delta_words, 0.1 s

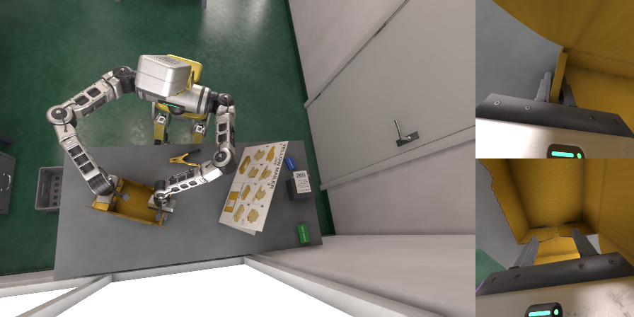R -320 1183 179, 0 100 -1, -17 -1 -99, 66. L -115 1247 88, -1 89 -46, -97 11 23, 16. Base. Camera 1268, 18 94 30, 98 -19 0

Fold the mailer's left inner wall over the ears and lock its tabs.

R left 1 down 9 near 1 tipaway 1 open 1 L left 1 down 8 near 5 tipnear 1 tipright 1 open 3 B500500500
